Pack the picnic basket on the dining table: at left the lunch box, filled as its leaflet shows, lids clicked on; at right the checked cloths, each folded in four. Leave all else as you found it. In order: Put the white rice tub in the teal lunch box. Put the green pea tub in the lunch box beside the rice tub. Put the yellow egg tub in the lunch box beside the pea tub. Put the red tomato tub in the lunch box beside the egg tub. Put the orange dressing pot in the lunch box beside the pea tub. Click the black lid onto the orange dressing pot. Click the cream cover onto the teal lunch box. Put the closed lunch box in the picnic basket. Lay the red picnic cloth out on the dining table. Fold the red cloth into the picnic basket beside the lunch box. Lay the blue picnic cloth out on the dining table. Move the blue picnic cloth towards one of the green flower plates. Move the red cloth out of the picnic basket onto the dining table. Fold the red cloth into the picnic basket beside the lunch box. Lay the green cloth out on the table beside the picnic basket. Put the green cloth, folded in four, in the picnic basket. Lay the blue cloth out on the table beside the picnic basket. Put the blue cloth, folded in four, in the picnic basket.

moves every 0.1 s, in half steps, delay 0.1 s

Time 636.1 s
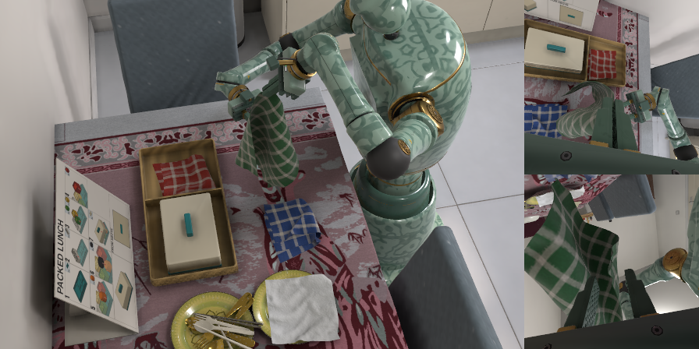C552 R502856572555500416584500555034e521866671 L501793546442579519498475597002e567772475

hold
hold
hold
hold
hold
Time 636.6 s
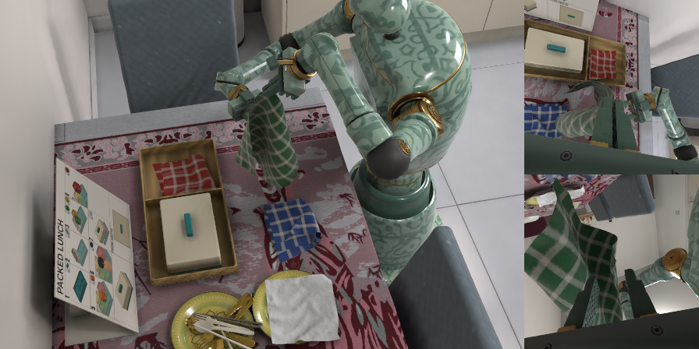C552 R502856572555500416584500555034e521866671 L501793546442579519498475597002e567772475

hold
hold
hold
hold
hold
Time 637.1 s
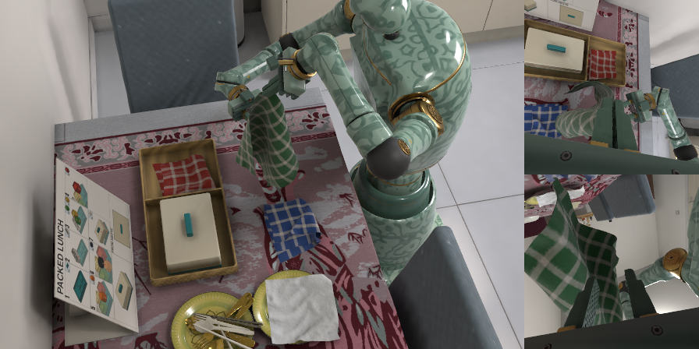C552 R502856572555500416584500555034e521866671 L501793546442579519498475597002e567772475

hold
hold
hold
hold
hold
